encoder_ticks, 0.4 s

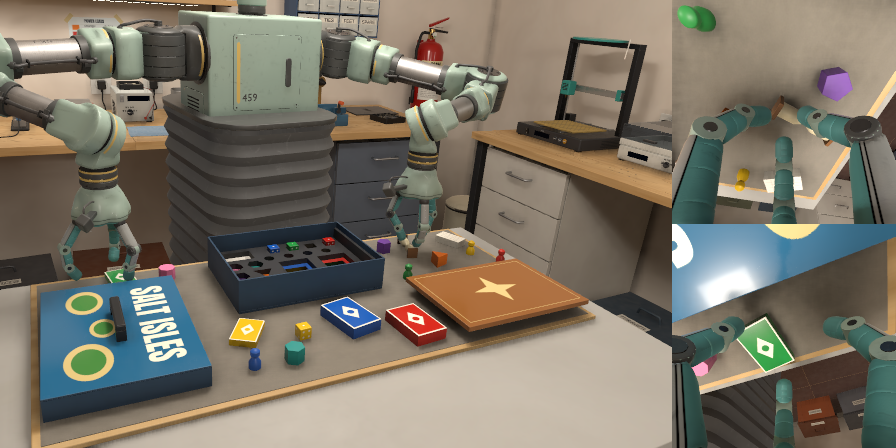R joints 88 88 -111 133 -132 88 -9, 283 -407 47, 0 0 -100, -86 -52 0, 81, tips 0 -49 147, 42 24 147, -42 25 146. L joints 81 41 -96 116 -132 99 -98, 431 174 55, 0 0 -100, -80 -60 0, 29, tips 0 23 147, 19 -11 147, -19 -11 146. Torso joints 409. Base. Camera 1250 -615 501, -76 54 -36, 56 82 6
3046,3050,790,3564,546,3047,1944,81,0,-49,147,42,24,147,-42,25,146,2969,2518,960,3368,547,3172,935,29,0,23,147,19,-11,147,-19,-11,146,409,0,0,2048

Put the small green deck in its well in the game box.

3043,3051,789,3565,542,3043,1945,81,0,-49,147,42,24,147,-42,25,147,2970,2518,960,3369,547,3173,936,29,0,22,147,20,-11,146,-19,-11,146,409,0,0,2048
